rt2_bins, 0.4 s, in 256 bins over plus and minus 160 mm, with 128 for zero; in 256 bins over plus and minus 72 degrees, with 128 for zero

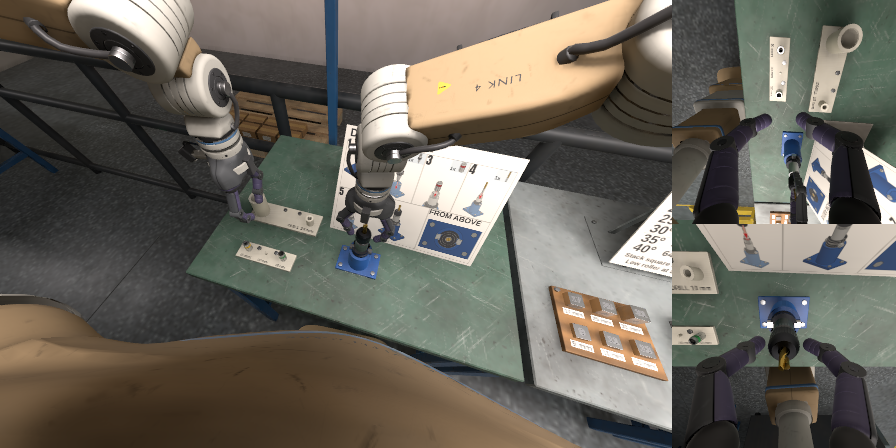R 352 5 1011, 0 -1 -100, -12 -99 1, 44, tips 0 -30 146, 0 30 146. L 330 239 1082, 0 0 -100, 100 1 0, 28, tips 0 22 146, 0 -22 147. Base. Head 11 57. Camera 86 16 1452, 53 11 -84, 20 -98 0

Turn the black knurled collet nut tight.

0 128 128 128 128 128 217 166 128 128 128 128 128 128 128 128 128 128 128 128 199 128 128 128 128 128 128 128 128 128 128 128
